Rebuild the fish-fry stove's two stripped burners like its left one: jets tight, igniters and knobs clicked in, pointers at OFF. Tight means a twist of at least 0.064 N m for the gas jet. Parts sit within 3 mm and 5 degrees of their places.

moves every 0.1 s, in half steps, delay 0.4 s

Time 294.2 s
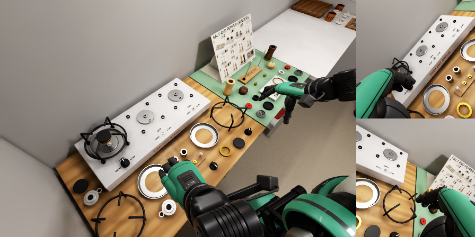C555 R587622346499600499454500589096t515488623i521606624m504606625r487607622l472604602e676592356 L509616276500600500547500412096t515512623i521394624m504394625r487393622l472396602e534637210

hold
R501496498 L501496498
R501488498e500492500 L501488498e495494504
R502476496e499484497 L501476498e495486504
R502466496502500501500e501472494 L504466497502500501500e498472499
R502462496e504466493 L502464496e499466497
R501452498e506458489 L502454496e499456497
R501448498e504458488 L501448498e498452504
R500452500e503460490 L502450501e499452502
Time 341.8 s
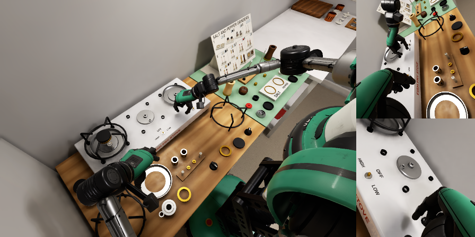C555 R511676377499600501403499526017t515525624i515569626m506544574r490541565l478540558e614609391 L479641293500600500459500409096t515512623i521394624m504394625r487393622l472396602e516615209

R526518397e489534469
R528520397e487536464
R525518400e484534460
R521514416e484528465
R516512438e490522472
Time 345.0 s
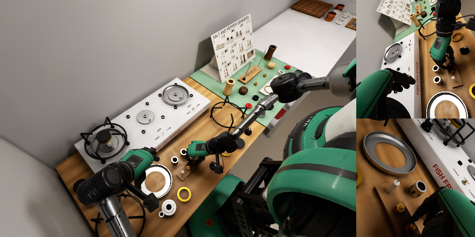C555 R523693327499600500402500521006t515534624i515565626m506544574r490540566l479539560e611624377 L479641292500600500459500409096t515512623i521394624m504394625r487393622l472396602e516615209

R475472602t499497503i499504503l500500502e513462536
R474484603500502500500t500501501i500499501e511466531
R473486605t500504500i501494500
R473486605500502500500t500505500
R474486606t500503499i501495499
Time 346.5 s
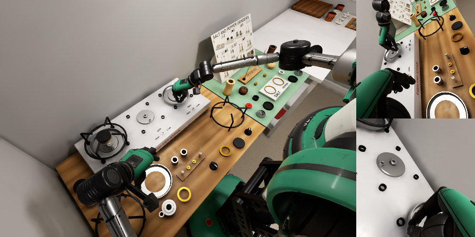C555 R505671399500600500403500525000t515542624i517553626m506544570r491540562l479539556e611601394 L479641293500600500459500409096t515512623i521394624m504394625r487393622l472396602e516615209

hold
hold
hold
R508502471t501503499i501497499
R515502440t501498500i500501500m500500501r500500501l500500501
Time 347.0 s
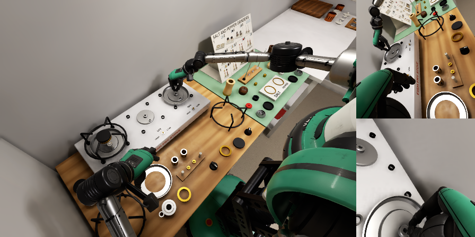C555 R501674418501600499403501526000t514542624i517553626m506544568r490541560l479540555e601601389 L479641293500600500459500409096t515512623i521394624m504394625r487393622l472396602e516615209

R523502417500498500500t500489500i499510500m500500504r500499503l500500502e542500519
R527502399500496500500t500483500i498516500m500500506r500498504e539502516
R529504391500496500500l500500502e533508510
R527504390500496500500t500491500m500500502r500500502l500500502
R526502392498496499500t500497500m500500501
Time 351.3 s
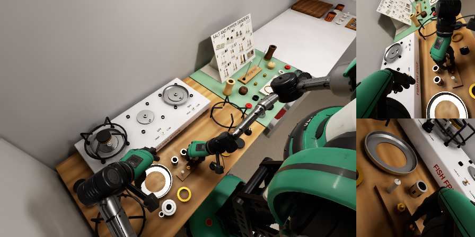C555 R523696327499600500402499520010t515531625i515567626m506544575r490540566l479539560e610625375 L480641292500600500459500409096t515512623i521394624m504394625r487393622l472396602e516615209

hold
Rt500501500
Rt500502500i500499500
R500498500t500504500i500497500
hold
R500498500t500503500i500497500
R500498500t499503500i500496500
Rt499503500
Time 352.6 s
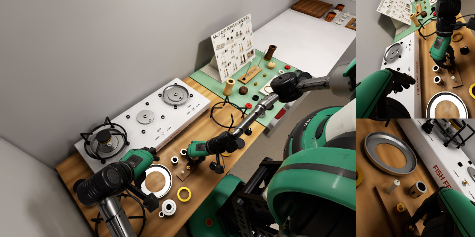C555 R523696327499600500402499520006t515531624i516560625m506544574r490540566l479539560e610625375 L479641292500600500459500409096t515512623i521394624m504394625r487393622l472396602e516615209

Rt503528489i504477489r500500497
Rt503529488i505475487m500500497l501500497
R500496500t504529488i504474487m500500497r500500497
R500474500m500500497r500500497l501501498
R499448506m500500497l501500498
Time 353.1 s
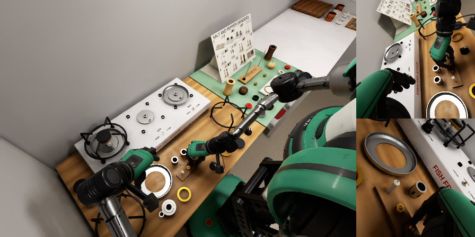C555 R523696327499600500402499520003t515533624i517557625m506544573r490540565l479539559e610625375 L479641292500600500459500409096t515512623i521394624m504394625r487393622l472396602e516615209

R493428526m500500497r500500497l500500498e499470533
R487420547500502500500e500458543
R481434571m500500497r500501497l500500498
R477456592
R475474602498502499500t506529487m500500497r500501498l500501498
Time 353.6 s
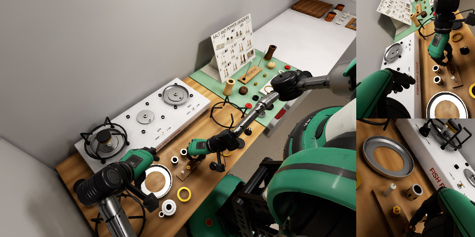C555 R522688328499600500402499520002t514534624i516557625m506544569r490540561l479540555e610622379 L479641292500600500459500409096t515512623i521394624m504394625r487393622l472396602e516615209

R473482605
R474486606500502500500e509464527
R474486606t506528488m500501498r500501499l500501499e505464525
R474486606500504500500e502470519
R474486603e497474514
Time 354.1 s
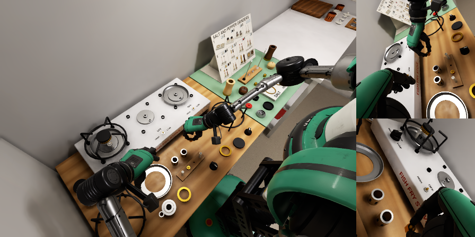C555 R517675350499600500402499521002t514534624i516557625m506544565r490541558l479540552e614612389 L479641293500600500459500409096t515512623i521394624m504394625r487393622l472396602e516615209

R473486605502502501500r499501499l500501499
R474488606502502501500
R475486604
R474486603500502500500
R474490603
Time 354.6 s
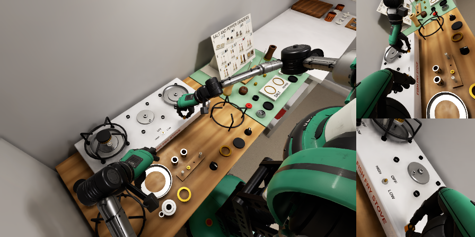C555 R510672379500600500403500523002t515534624i516557625m506545563r490542557l478541551e614604394 L479641292500600500459500409096t515512623i521394624m504394625r487393622l472396602e516615209

R475496600502504501500
R481510580
R487522556
R494518529
hold
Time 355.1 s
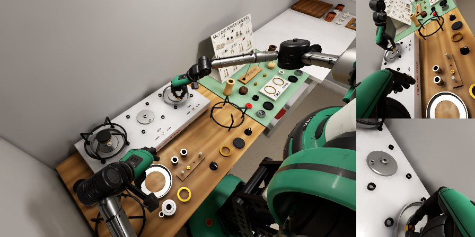C555 R504669405500600500403500524002t515534624i516557625m506545563r490543556l478542551e609600394 L479641293500600500459500409096t515512623i521394624m504394625r487393622l472396602e516615209

hold
hold
R500510500501500503500
R500522500499500506500e499506497
R500524500e497506496
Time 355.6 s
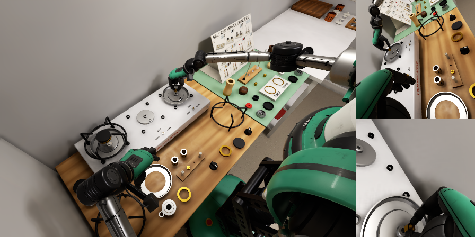C555 R501673418500600501403500526002t516534624i516557625m506545563r490543556l478542551e602601390 L479641293500600500459500409096t515512623i521394624m504394625r487393622l472396602e516615209

R502518501499504502500
R503512499500520500500
R503506499501540498500
R503506499501550498500
R501506498500550500500
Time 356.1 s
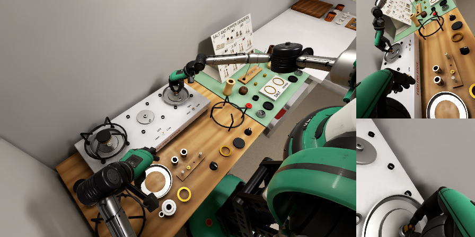C555 R501676418497600500403497526002t516534624i516557625m506545563r490543556l478542551e602602389 L479641293500600500459500409096t515512623i521394624m504394625r487393622l472396602e516615209

R501504498500550500500
R503504499500552500500
R501504498500552500500
R501504498500550500500
R501504498501550498500
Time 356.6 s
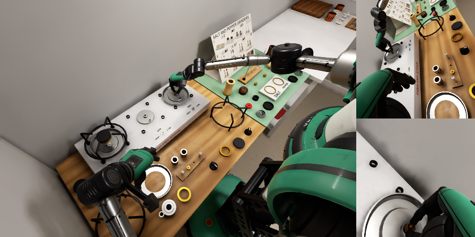C555 R501677418497600501420497560002t515534624i516557625m506545563r490543556l478542551e601603389 L479641292500600500459500409096t515512623i521394624m504394625r487393622l472396602e516615209

R501504498501552498500
R501504498500552500500
R502504496500548500500
R502504496501530498500
hold
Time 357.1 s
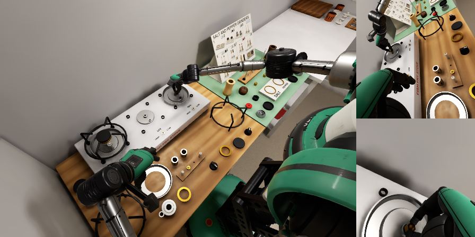C555 R502677418498600502456497590002t515534624i516557625m506545563r490543556l478542551e593605382 L480641292500600500459500409096t515512623i521394624m504394625r487393622l472396602e516615209

hold
Rt504521492i504480491
Rt501507498i501493498
R501504498t500499500i500501500
Ri500501500
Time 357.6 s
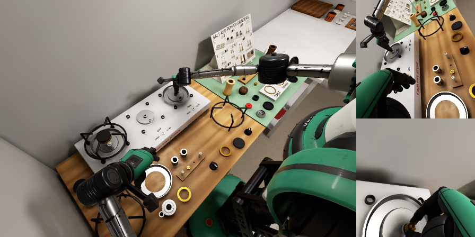C555 R502677418499600502482497598002t515534624i516557625m506545563r490543556l478542551e587604377 L479641292500600500459500409096t515512623i521394624m504394625r487393622l472396602e516615209

Rt500498500i500501500
Rt500498500i500501500
Rt500494500i499505500m500500502r500499502l500499501
Rt500491500i499511499r501497503l501497503
Rm500499505r500498506l501497506
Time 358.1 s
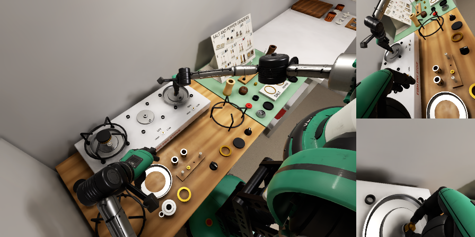C555 R502678418499600503482497598005t515533624i516560625m506545563r490543556l478542551e587605377 L479641292500600500459500409096t515512623i521394624m504394625r487393622l472396602e516615209

Rt500496500i500506500m500498508r500499504l501499504
Rm500500506r500500503l500500502
Rm500500506r500500502l500500502
Ri500499500m500499503r500500502
Rm500499503r500500502
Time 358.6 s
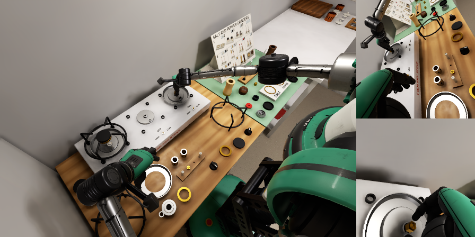C555 R502678418499600502482497598019t515524624i515570625m506545566r490540560l478539555e587605377 L479641292500600500459500409096t515512623i521394624m504394625r487393622l472396602e516615209

R501498498r500500502l501500502
R501498489496500498500r500500502
R503500481495500497500r500500502e498494504
R508500484496498498500l500500501
R518500491498494499500
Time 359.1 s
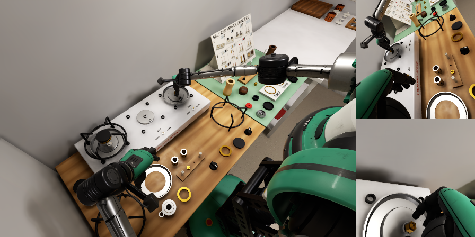C555 R502678417499600502482497598019t515524624i515571625m506543574r490540564l478539558e587605377 L479641292500600500459500409096t515512623i521394624m504394625r487393622l472396602e516615209

R521500490500494500500
R517500484500494500500i500496500
R509500478500492500500
R500500478500492500500i500496500
R490500481498492499500
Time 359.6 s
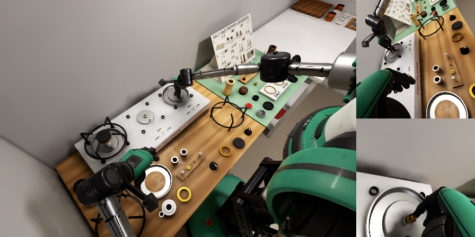C555 R505678414500600500479500598020t515524624i515573626m506543574r490540566l479539559e592605381 L479641293500600500459500409096t515512623i521394624m504394625r487393622l472396602e516615209

R483500485498492499500i501495499
R478498491500492500500
R477500501500492500500
R479500510500492500500i500502500
R487500516500492500500i500503500
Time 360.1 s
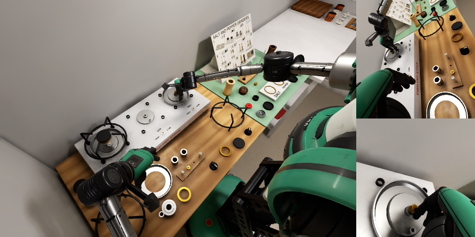C555 R505678409501600500473500596017t515524624i515568625m506543574r490540566l479539559e593606382 L480641293500600500459500409096t515512623i521394624m504394625r487393622l472396602e516615209

R496498521500494500500i499504501
R504498522500494500500i499505501
R510500523499494502500
R517502520500494500500i499504500
R524502515500494500500
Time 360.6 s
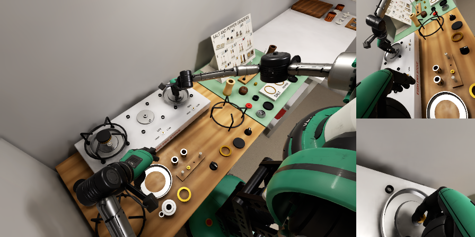C555 R500678411501600500466500594017t515524624i516567625m506543574r490540566l479539559e590605380 L479641292500600500459500409096t515512623i521394624m504394625r487393622l472396602e516615209

R527500505500494500500i499501500
R525500495500494500500i499498500
R519500485500492500500i500498500
R510500480500492500500i500497500
R504500479500494500500i501497500
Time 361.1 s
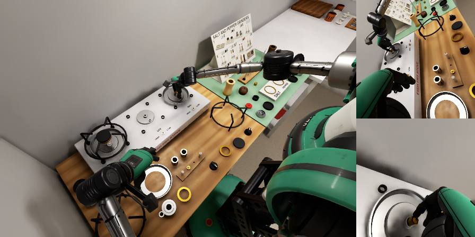C555 R504678415500600500461500592020t515524624i515573625m506543574r490540566l479539559e594605383 L479641293500600500459500409096t515512623i521394624m504394625r487393622l472396602e516615209

R495500479500494500500
R489500483500492500500i501496500e494494499
R481500485498490499500
R474498493497490501500i501498500
R477500506500492500500i501501500
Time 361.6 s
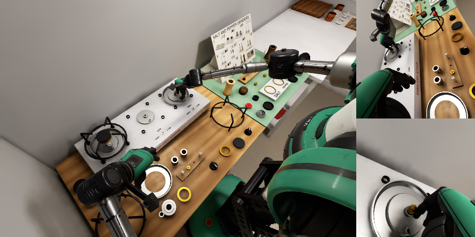C555 R507678411500600501455499589019t515524624i514572626m506543574r490540566l479539559e600606386 L479641293500600500459500409096t515512623i521394624m504394625r487393622l472396602e516615209

R482500513500494500500i500503500
R490500520500494500500i500503500
R499500524500492500500i499503500
R509498522500492500500i499503500
R515500519500494500500
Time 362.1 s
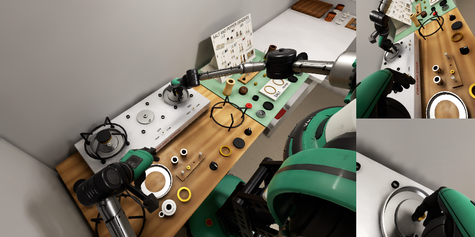C555 R502678410501600500448500585017t515524624i516567625m506543574r490540566l479539559e596605385 L479641292500600500459500409096t515512623i521394624m504394625r487393622l472396602e516615209

R521500515502494501500
R525502508500494500500
R527502500500494500500i499498500
R523500490500492500500i499497500
R514498482500492500500i500497500
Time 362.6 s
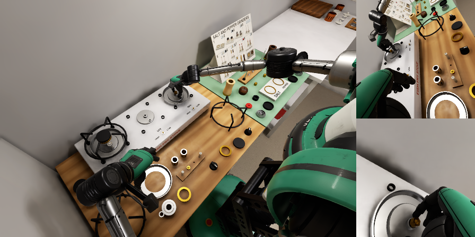C555 R503678415500600500442500582020t515524624i515573625m506543574r490540566l479539559e599604387 L479641292500600500459500409096t515512623i521394624m504394625r487393622l472396602e516615209

R506500480500494500500
R498500479500494500500i501496500
R490500479498492499500
R482500482498490499500
R477500488500492500500i501500500
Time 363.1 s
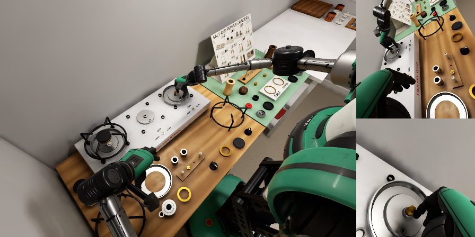C555 R508678414500600501437499578020t515524624i514573626m506543574r490540566l479539559e605605390 L480641293500600500459500409096t515512623i521394624m504394625r487393622l472396602e516615209

R477500501500492500500
R478500511500492500500i500503500
R487500520500494500500i500503500e488490498
R494498520500494500500i499503500
R504498522500492500500i499504500
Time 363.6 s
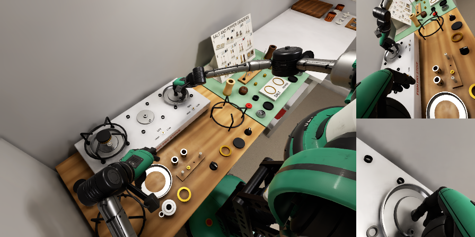C555 R504678410500600500432500573017t515524624i516567625m506543574r490540566l479539559e603605388 L479641292500600500459500409096t515512623i521394624m504394625r487393622l472396602e516615209

R510498523500492500500
R519500524500494500500i499504500
R524500515500494500500i499500500
R525502504500494500500
R523500494500494500500i500497500
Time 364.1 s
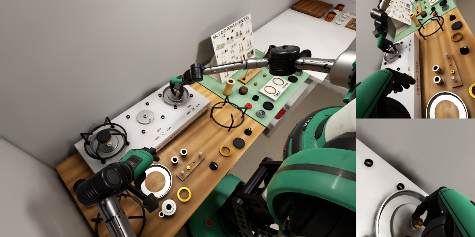C555 R503678415501600500427500568019t515524624i516572625m506543574r490540566l479539559e601603389 L479641292500600500459500409096t515512623i521394624m504394625r487393622l472396602e516615209

R518500487500494500500
R510500480500492500500i500496500
R502500479500492500500
R495500479500492500500i501496500
R484500478497492501500
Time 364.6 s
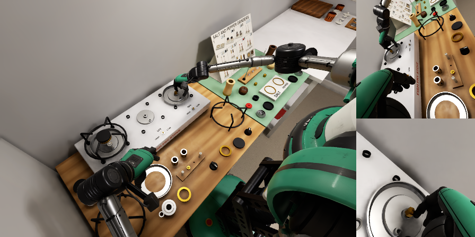C555 R509678416500600501423500564019t515524624i515572625m506543574r490540566l479539559e608603392 L480641293500600500459500409096t515512623i521394624m504394625r487393622l472396602e516615209

R477502484498492499500
R478502495500492500500
R477500506500492500500i500504501
R483500516500492500500i500505501
R490500520500492500500i500503500
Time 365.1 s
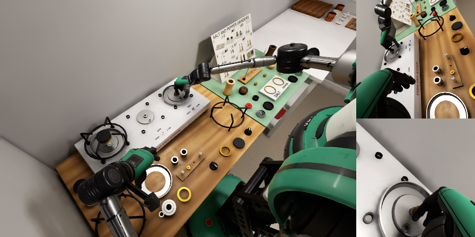C555 R507678412500600500419500558016t515524624i515566625m506543574r490540566l479539559e608604391 L480641292500600500459500409096t515512623i521394624m504394625r487393622l472396602e516615209

R500500522500494500500
R505498525500494500500
R506498519i499502500
Ri499500500
Ri499499500
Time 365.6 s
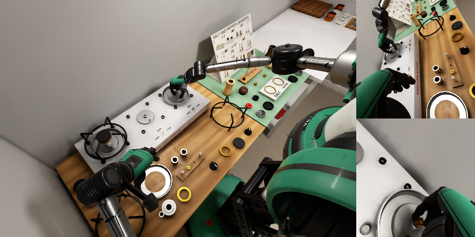C555 R503678414501600500415500552018t515524624i516569625m506543574r490540566l479539559e604603390 L479641292500600500459500409096t515512623i521394624m504394625r487393622l472396602e516615209

Ri499498500
R503498499i499497499
R509500505500498500500e507492508
R516500508500494500500i500496499
R522500505500492500500
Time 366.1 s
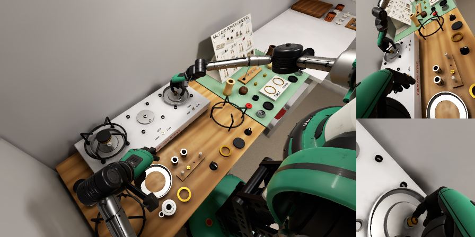C555 R504678417501600500414500551020t515524624i515573626m506543574r490540566l479539559e604603390 L479641293500600500459500409096t515512623i521394624m504394625r487393622l472396602e516615209

R524500497500492500500i500497500
R521500490500494500500i501496500
R513500484500494500500i501496500
R506500480500492500500
R498500479498492499500
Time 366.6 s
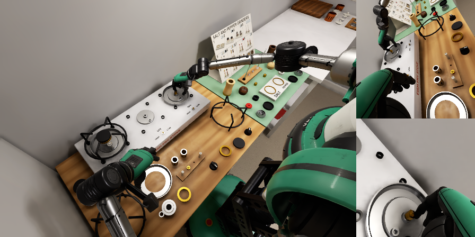C555 R507678418500600501412500547019t515524624i514572625m506543574r490540566l479539559e607602392 L479641293500600500459500409096t515512623i521394624m504394625r487393622l472396602e516615209

R489500478498492499500
R481500484500492500500i501501500
R479500493500492500500i500503500
R478498500500492500500i500505501
R481496497i499504501
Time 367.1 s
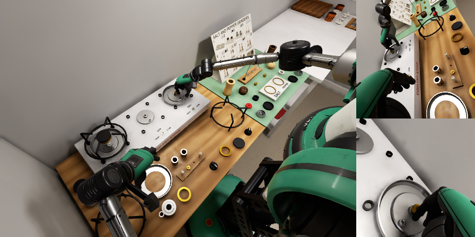C555 R510678414501600500409500542016t515524624i515566625m506543574r490540566l479539559e611602394 L480641293500600500459500409096t515512623i521394624m504394625r487393622l472396602e516615209

R486496493
R485496503
R484498519
R485500528
R492502532
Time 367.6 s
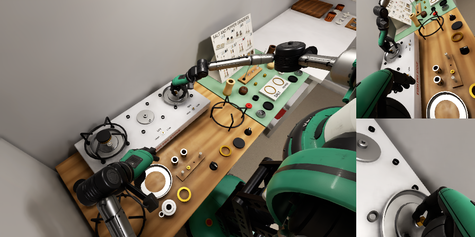C555 R504678412500600500407500536018t515524624i515570626m506543574r490540566l479539559e606602392 L479641293500600500459500409096t515512623i521394624m504394625r487393622l472396602e516615209

R496500521
hold
hold
hold
R511500497
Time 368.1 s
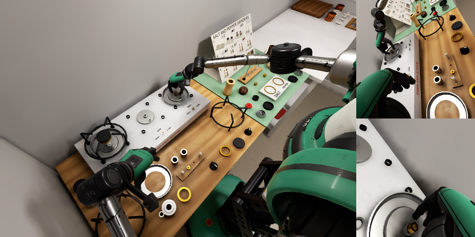C555 R501678418501600500407501536018t515524624i515570626m506543574r490540566l479539559e601602389 L479641293500600500459500409096t515512623i521394624m504394625r487393622l472396602e516615209

R521502495
R522502500
R519500507
R520500508
R523500503i500497499
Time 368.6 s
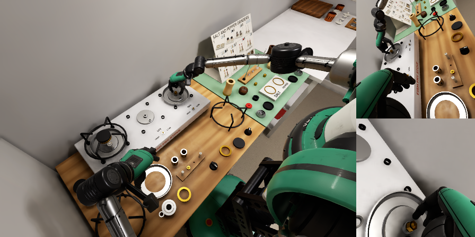C555 R503678417500600501407500537018t515524624i515570626m506543574r490540566l479539559e603602390 L479641292500600500459500409096t515512623i521394624m504394625r487393622l472396602e516615209

R522500496i501496499e520492513
R518500487i501495499
R512500481i501495499
R505500478
R495500475
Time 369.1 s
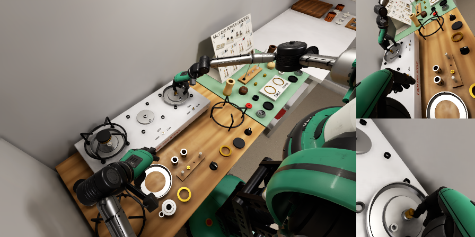C555 R509678418500600501407500537020t515524624i514573626m506543574r490540566l479539559e609601393 L479641293500600500459500409096t515512623i521394624m504394625r487393622l472396602e516615209

R485500477
R479500485
R476500494i500503501
R479500505i500503501
R483500511i499504501
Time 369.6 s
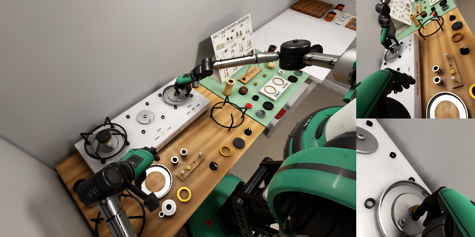C555 R509678414500600501407500537016t515524624i516566624m506543574r490540566l479539559e610601394 L480641292500600500459500409096t515512623i521394624m504394625r487393622l472396602e516615209

R488498519i499505501
R493498521i498505501
R502500526i498505501
R512500524i498503500
R520500517
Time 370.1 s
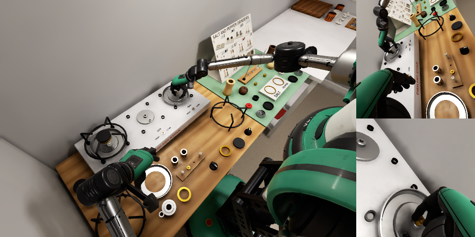C555 R504678414501600500407500536017t515524624i516567625m506543574r490540566l479539559e605602391 L479641292500600500459500409096t515512623i521394624m504394625r487393622l472396602e516615209

R521500507i500499499
R521500498i501497500
R520500492
R516498499i501497500
R508496506
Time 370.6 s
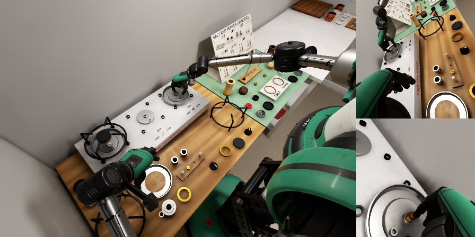C555 R506678419500600500407500537020t515524624i514574626m506543574r490540566l479539559e606602392 L479641293500600500459500409096t515512623i521394624m504394625r487393622l472396602e516615209

R486494513i500497499
R466496514i500499500
R456500498
R460502482
R475500483
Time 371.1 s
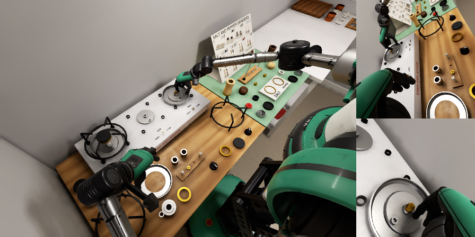C555 R510678419500600501407500537018t515524624i515570626m506543574r490540566l479539559e611602394 L479641293500600500459500409096t515512623i521394624m504394625r487393622l472396602e516615209

hold
hold
hold
R499500502500512500500t500501501i500497500e499490502
R500500500500528500500t500504501i500494500
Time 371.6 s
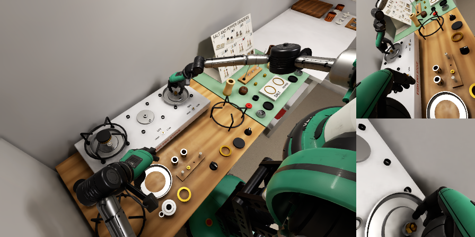C555 R501678418501600500407501537018t515523624i515570626m506543574r490540566l479539559e601602389 L479641292500600500459500409096t515512623i521394624m504394625r487393622l472396602e516615209

R501498498500540500500t500504500
R501500498500548500500t500506500i500494500
R498498499502542501500t500506500i500494500
R499498502502532501500i500494500
R500498500500518500500t500505500i501494500
